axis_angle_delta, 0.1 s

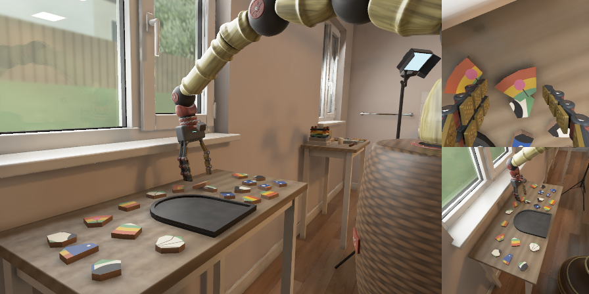R 677 -395 56, -19 -3 -98, -55 -82 14, 78. Camera 296 576 289, 29 -95 -13, -96 -30 2

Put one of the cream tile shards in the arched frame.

position: 0.0 0.0 -0.3; rotation: -0.67 -0.28 -0.69 0.2
